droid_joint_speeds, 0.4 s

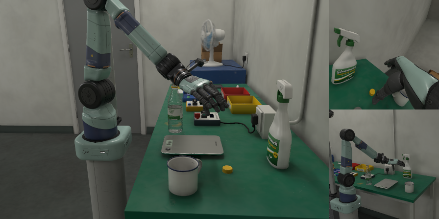R joints -74 9 -6 123 60 -28 -25, 278 472 185, 24 48 -84, 81 37 45, 96, tips 15 -12 123, 21 106 124, 4 106 125, -13 107 122, -28 105 102. Camera 1115 395 435, -95 -10 -29, -9 100 -3

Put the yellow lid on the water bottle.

[-0.06, 0.24, -0.24, -0.26, 0.09, 0.29, -0.46, 0.00, 0.000, 0.000, 0.000, 0.000, 0.000, 0.000, 0.000, 0.000, 0.000, 0.000, 0.000, 0.000, 0.000, 0.000, 0.000]
